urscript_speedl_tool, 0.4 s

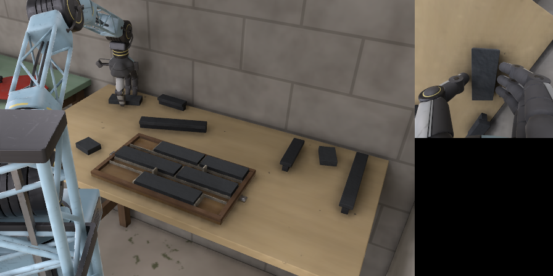R -318 805 1554, 0 100 4, 9 -4 100, 62, tips 0 -45 176, 30 41 178, 0 40 178, -30 40 178. Base. Camera 836, 1 54 84, 100 -2 0

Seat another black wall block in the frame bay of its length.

speedl(in_tool([0.000, 0.001, 0.005, 0.00, 0.00, 0.00]), a=5)
rq_move(193)
set_thumb([0.000, 0.016, 0.000])
set_index([0.000, -0.014, 0.000])
set_middle([0.000, -0.014, 0.000])
set_ring([0.000, -0.008, 0.001])
set_base([0.000, 0.000, 0.000])
